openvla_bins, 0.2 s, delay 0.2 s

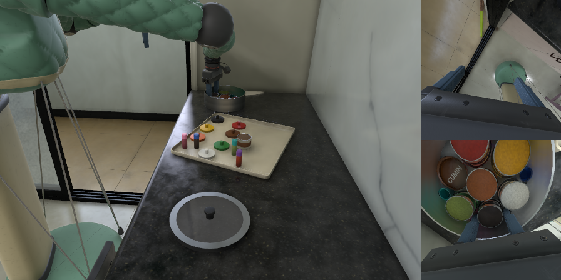R 10 -211 1399, 0 88 47, -49 41 -77, 53. L -310 -466 1438, -1 88 47, 24 46 -85, 110. Base. Camera 515, 0 -88 -47

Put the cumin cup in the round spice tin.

129 118 123 128 128 128 124 128 128 128 128 128 128 255 128 128 128
